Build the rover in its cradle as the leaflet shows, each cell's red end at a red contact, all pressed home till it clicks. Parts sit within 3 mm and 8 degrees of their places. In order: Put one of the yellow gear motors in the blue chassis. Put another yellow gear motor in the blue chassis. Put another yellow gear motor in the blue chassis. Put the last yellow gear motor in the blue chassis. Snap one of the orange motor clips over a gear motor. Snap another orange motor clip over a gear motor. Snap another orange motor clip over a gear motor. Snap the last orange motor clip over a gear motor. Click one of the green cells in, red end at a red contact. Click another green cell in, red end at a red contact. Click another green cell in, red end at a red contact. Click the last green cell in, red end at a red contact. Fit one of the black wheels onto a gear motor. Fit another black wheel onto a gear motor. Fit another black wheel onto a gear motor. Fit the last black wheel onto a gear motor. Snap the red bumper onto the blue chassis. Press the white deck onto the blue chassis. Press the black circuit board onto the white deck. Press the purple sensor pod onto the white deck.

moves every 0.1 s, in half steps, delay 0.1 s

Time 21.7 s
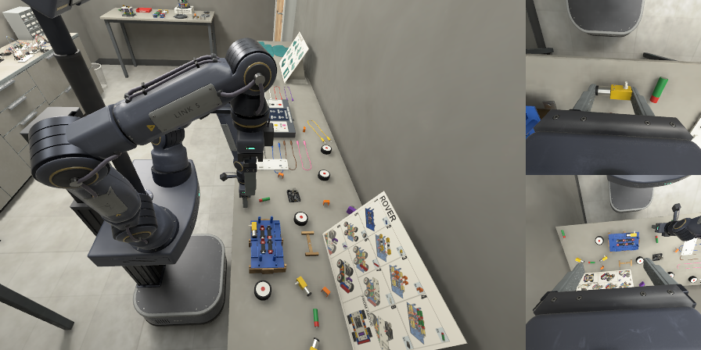C546 R500598344500600500494500600110e431566320 L493713416500600500498500600061e467583435

L498500502500500500490
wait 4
R498510506502498500500 L498486500
R497526512508496500483 L498470500
R495548524522490499500 L498448498492496500500
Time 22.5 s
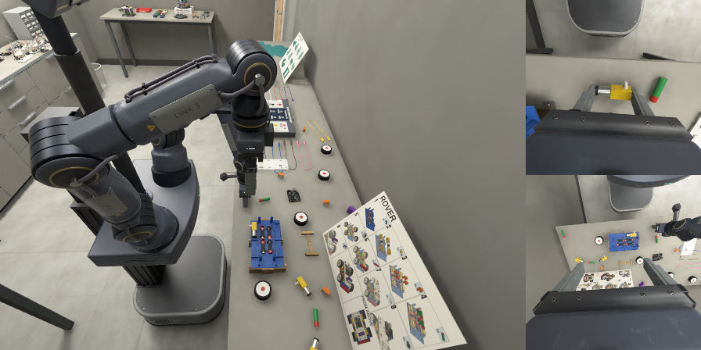C546 R500599344500600501493499600110e431566320 L493713416500600500498500600061e467582435

R494564534538482498464 L498434494480490499500
R494576542550476499500 L499436486464480502500
R495582546556472495460 L503446480450474503500
R497584546557474491468 L505454478444472505500
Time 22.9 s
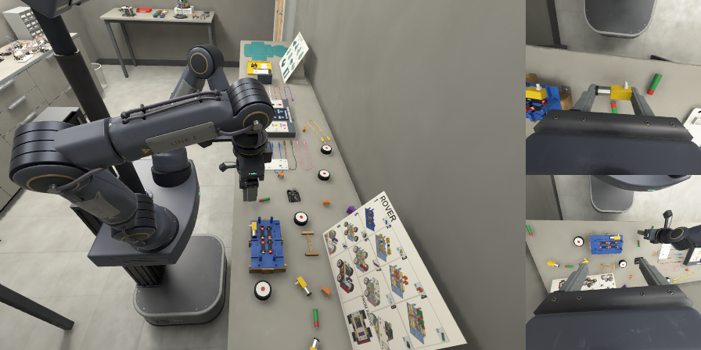C546 R500612351498597526481474595087e425566317 L493700414501599486490515598061e460576449

R496584544559474489467 L505452478442472507500
R494584544559476487500 L505450476439472511500
R494580542557478485500 L505452476441474513500
R496580542559480481500 L505450478441476517500
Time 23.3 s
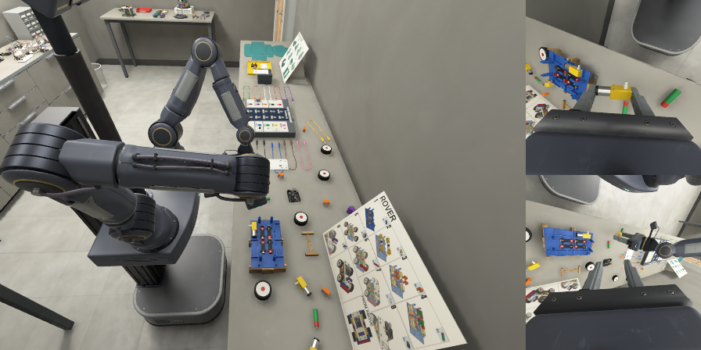C546 R499630360496578563462440571040e426567316 L494690409503585447470551580061e456581476

R496578540559482479500 L505448478439478519500
R496578540559484477500 L505446478439482521500
R496576540559488475500 L505444480439484521500e497594590
R496570542559492475500 L505444482441486523500
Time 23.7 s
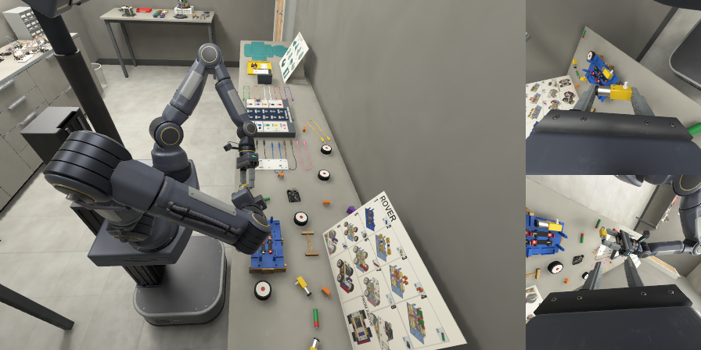C546 R499648369494545589445424534040e443570315 L495679405505555417451574546061e454594497

R495562550557494475500 L503444484441490525500
R494540564545496478500 L503448484443494525500
R492520572531498484500 L503450486449496521500
R493506562517500491500 L501456490465498516500
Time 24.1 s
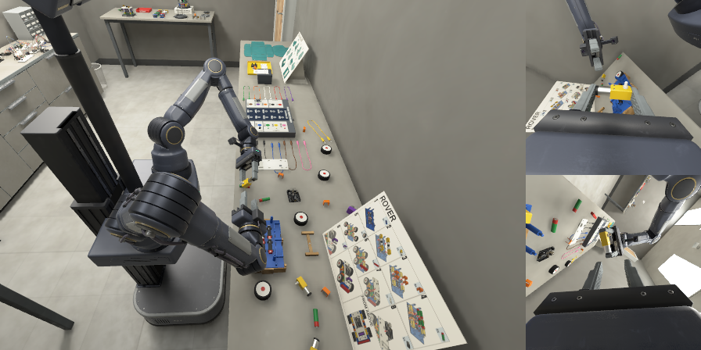C546 R498661380494507600432426501040e468586310 L497668401506517402435576509061e454614511

R494500538 L500468492481500509500
R495498518 L498482494
hold
hold
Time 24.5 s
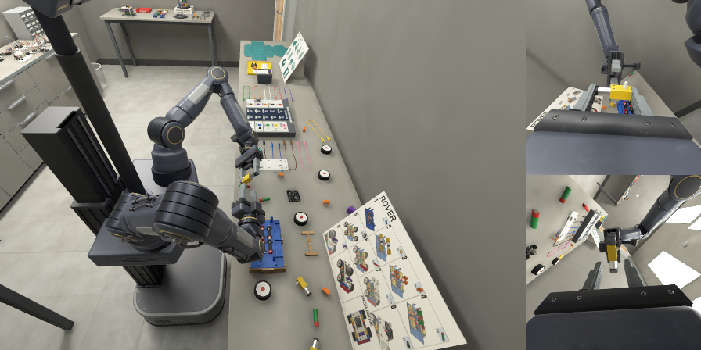C546 R497662389494500600429429495040e473591311 L497661400506500400429571496061e455621513

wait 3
L498500498
R496498500
hold
hold
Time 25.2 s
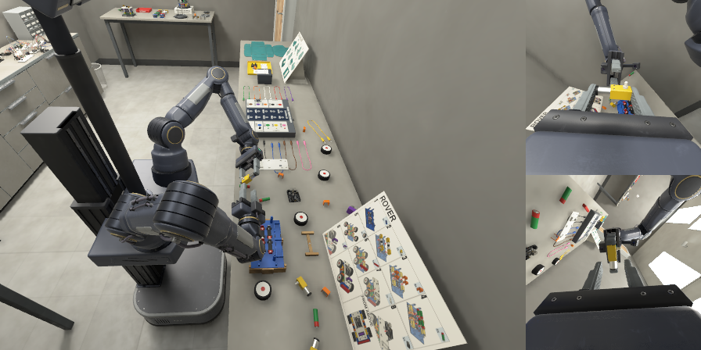C546 R497661389494500600429429496040e473591311 L497661400506500400429571496061e455621513

hold
R500492506
R499486516502498500500
R498476532
R498472542504496500500
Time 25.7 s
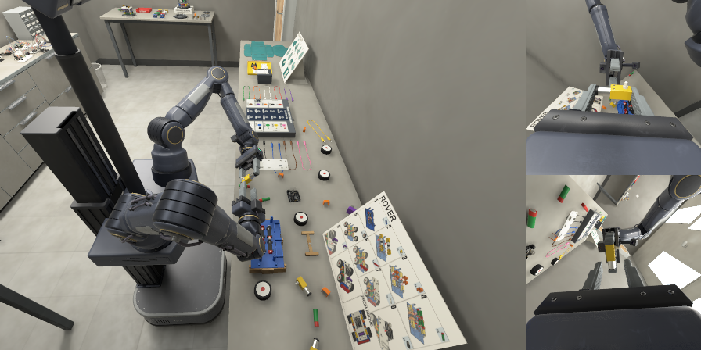C546 R497660391493500600430429495040e473590312 L497661399506500400429571496061e455621513

R498492542
R498516536
R497526522
R495522514500498500461e523518513
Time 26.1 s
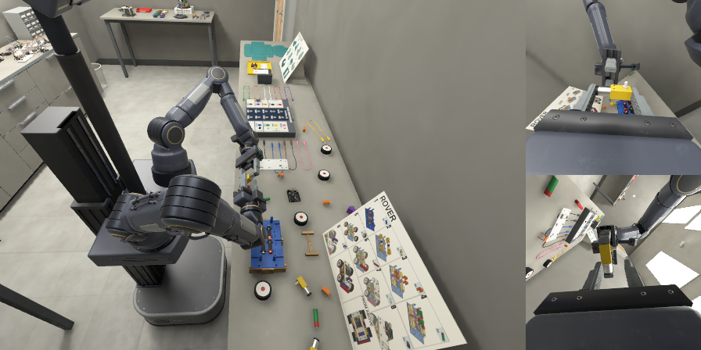C546 R497658398491498600430429492039e475591315 L497661400506500400429571496061e455621514

R498512504
hold
hold
hold
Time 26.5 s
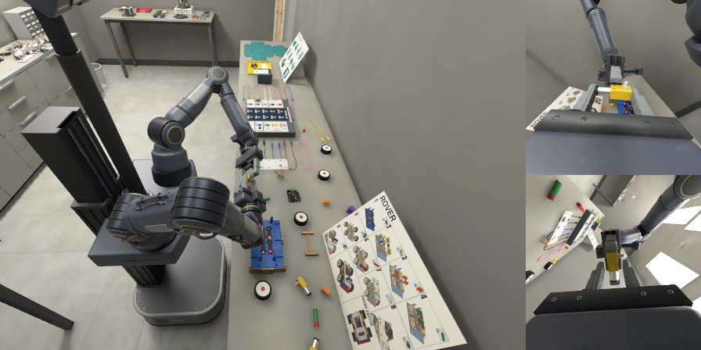C546 R497662401491498600430429492025e478593317 L497661399506500400429571496061e455621513

hold
L498500500500498500518
hold
hold
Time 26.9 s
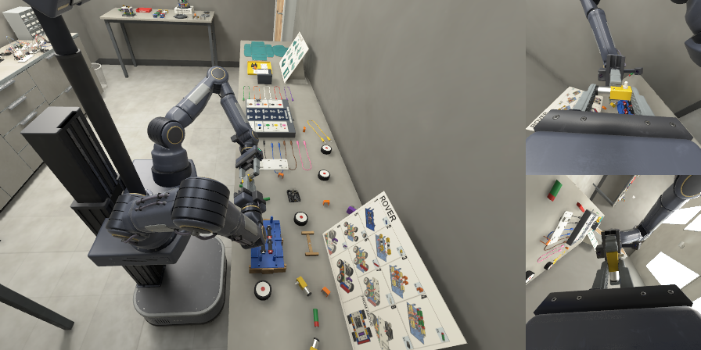C546 R497662401491498600430429492017e478593317 L497661399506500400429571496061e455622514

hold
hold
hold
R498498498 L498498500
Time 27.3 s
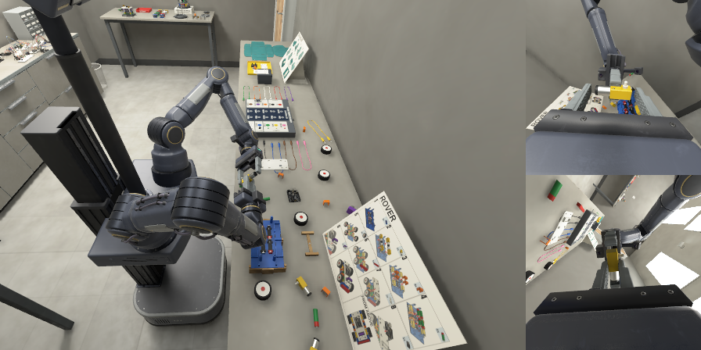C546 R497662401491498600430429492017e478593317 L497661400507500400429571495079e455622514

R499500488 L498498508
R500500472498500498500 L495496520
R503504450490500493500 L494488534
R504508436477500487500 L494476540
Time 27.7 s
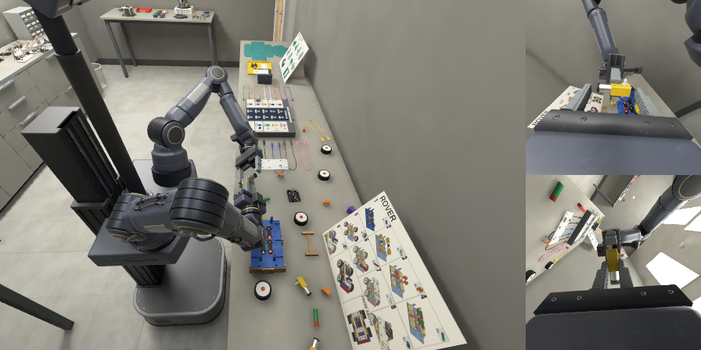C546 R497662399491498600430429492017e477593315 L497661401507500400429571495079e453621514

R504514436461498478500 L497456524
R505520444452496471500 L498442500
R507524446444492467500 L498448492
R507526446442490469500 L498466492
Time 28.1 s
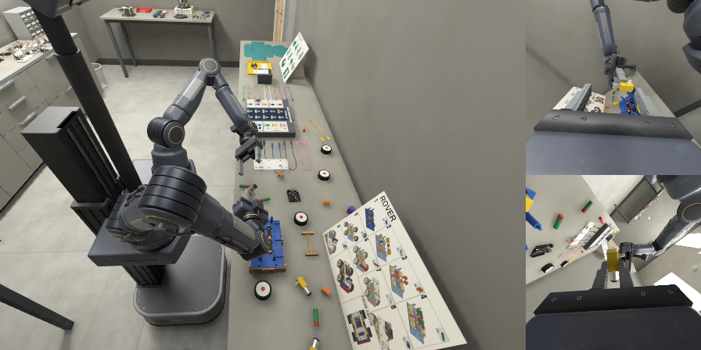C546 R498665385491524597420441508017e466583314 L497653407507500400429571495079e447612514

R507526448444486471500 L498484496
R509528448443484473500
R509528446443482475500
R507526444443480477500
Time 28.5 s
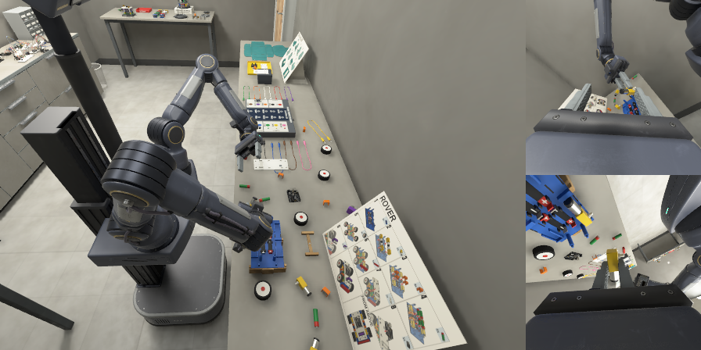C546 R501671374493564577408467519017e455574319 L497649406507500400429571495079e446609513

R507526442441478477500
R507528442441476479500
R507532446441474483500e500488544
R505538452443474489500
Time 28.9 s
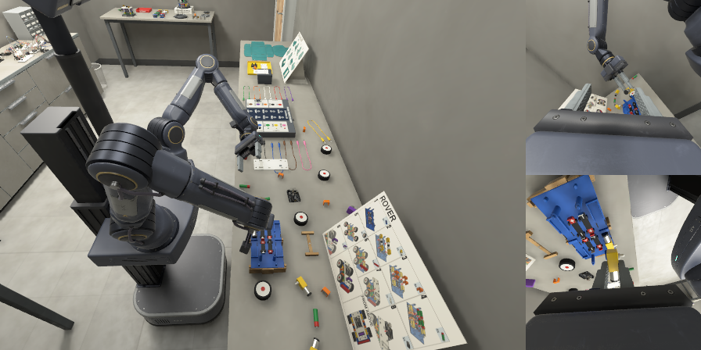C546 R502676363496588547402488515017e449570324 L497649406507500400429571495079e446609513

R504546462444474491500
R502550470452478493500
R499544484472486496500
R498532494
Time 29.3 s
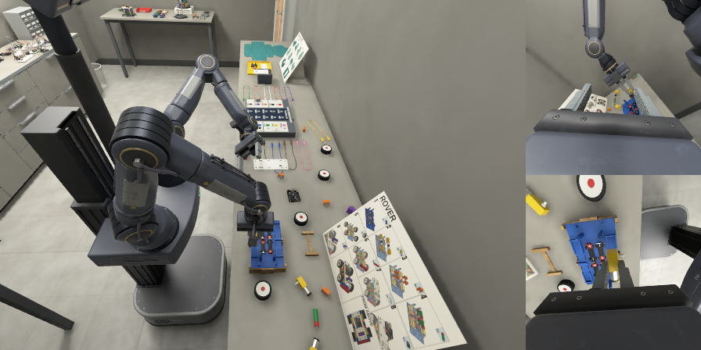C546 R504686354499600505400500497017e454570336 L497649406507500400429571495079e446609513

R498518496
R496506498500500500500
hold
hold
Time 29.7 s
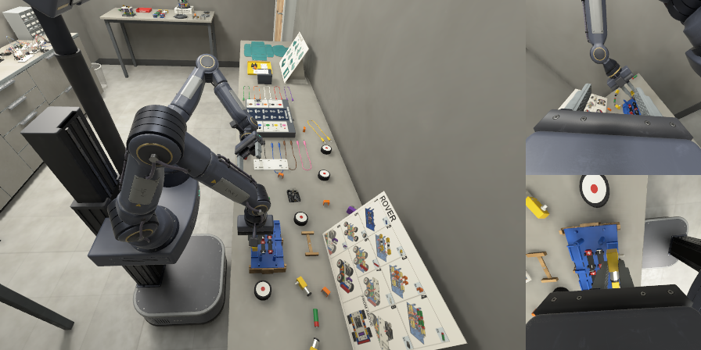C546 R504691353500600500400500494017e457571339 L497649406507500400429571495079e446609513

R498504500
R498514500502502500500
R498524500504502500500
R498530500506500500500
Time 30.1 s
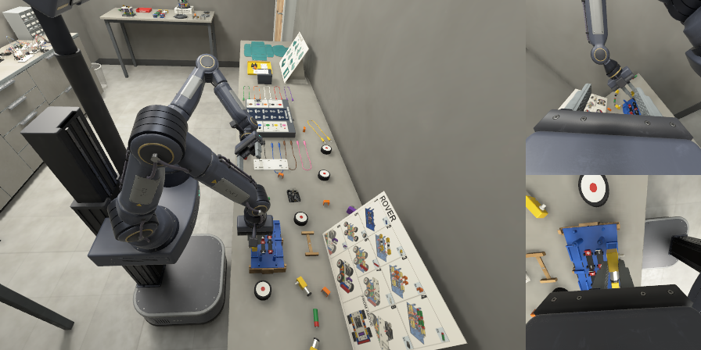C546 R504692353500600500400500495017e458572339 L497649406507500400429571495079e446609513

R498526500
R498520500
R498516500502500498500
R498514500
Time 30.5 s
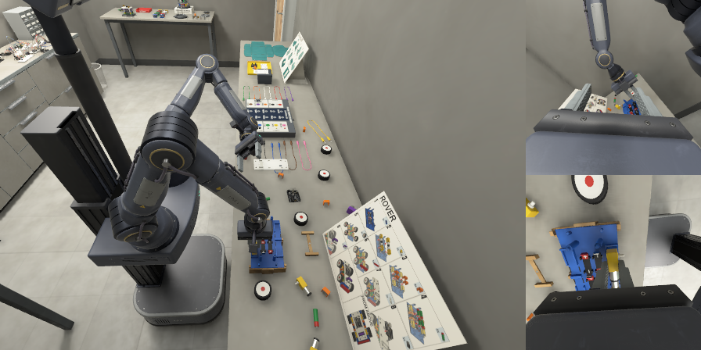C546 R504698353500600503400500495017e463574339 L497649406507500400429571495079e446609513

R500508496
R502502494
R502502496498500500500
R500506500496500500500
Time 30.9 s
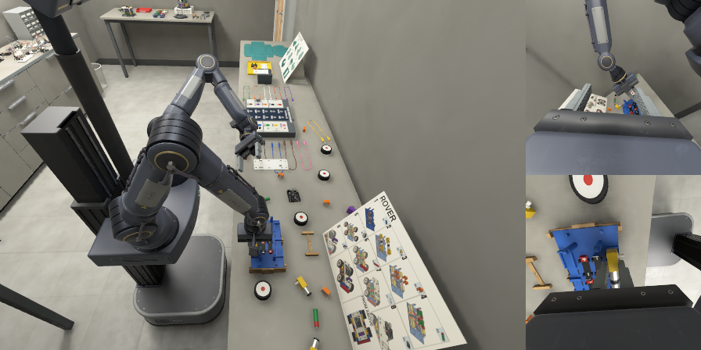C546 R504700353500600504400500495017e464575339 L497649406507500400429571495079e446609513

R500512500496500500500
R500514500496502500500
R500516500
R498518500498500500500
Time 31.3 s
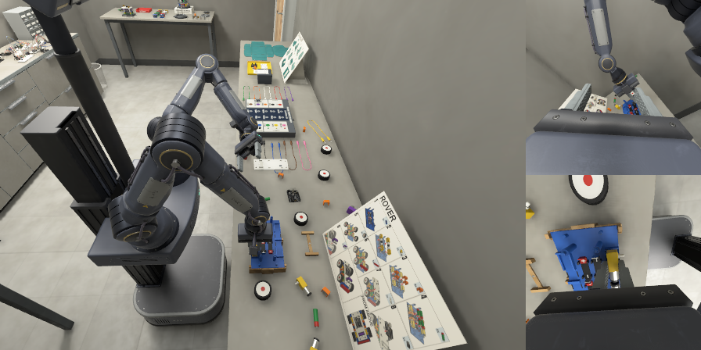C546 R505702353500600501400500495017e466576341 L497649406507500400429571495079e446609513

R498518500
hold
hold
R498508500
R498500500500500498510
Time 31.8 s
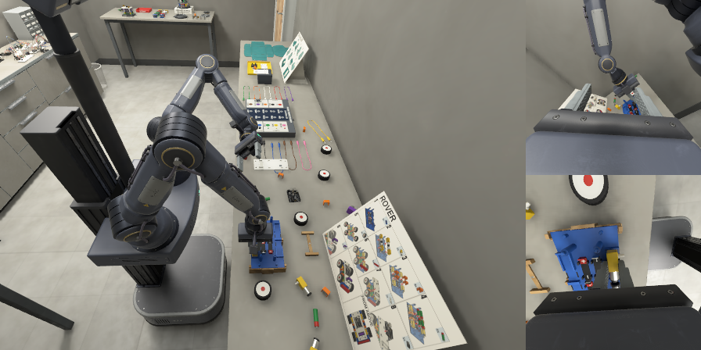C546 R505702353500600500400500495017e466576342 L497649406507500400429571495079e446609513

R498498500500500498509
hold
hold
hold
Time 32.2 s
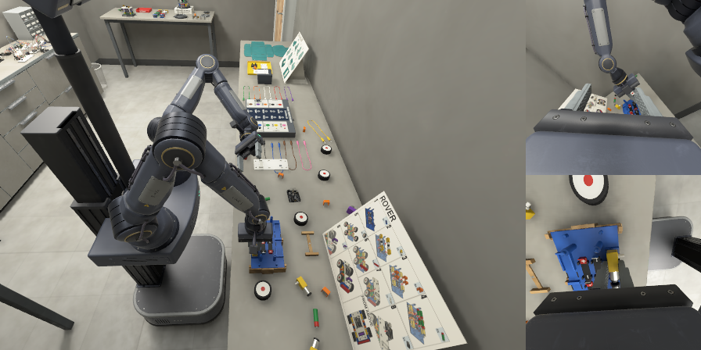C546 R505702353500600500400500495023e466576342 L497649406507500400429571495079e446609513

hold
R498496498
R498486498
R498470498500502500504
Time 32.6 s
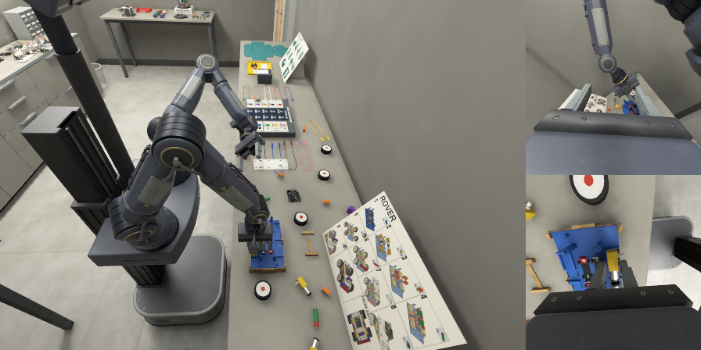C546 R505702353500600500400500495026e466576342 L497649406507500400429571495079e446609513

R500444498500506500500
R508424492500512500528e449472487
R535432474500530500500e470486492
R565452456500548500540
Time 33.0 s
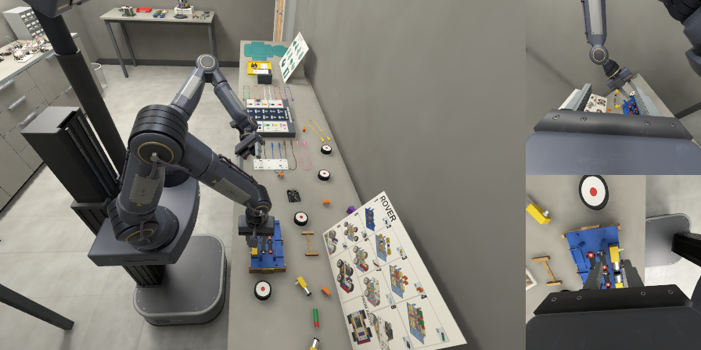C546 R506689352500600500400500502046e458571339 L497649406507500400429571495079e446609513

R583478443500560500500
R590494437500560500516
R592500437500560500500
R590502437500560500500
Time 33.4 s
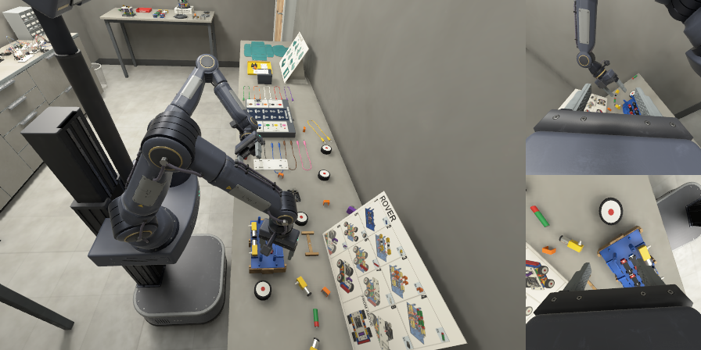C546 R525685339500600500410500543084e463574340 L497649406507500400429571495079e446609513

R590504437500560498500
R588512439500558498500
R567538454500550498500
R540560472500538498500
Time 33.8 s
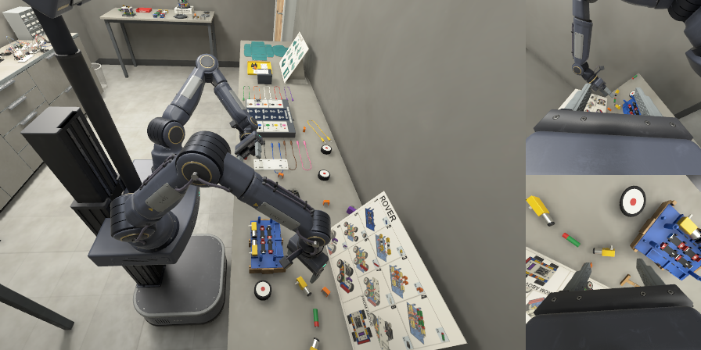C546 R544687327500600500437500577084e477585340 L497649406507500400429571495079e446609513

R517556487500520498500
R504538496e522524507
R498518500
R498504502500500500500
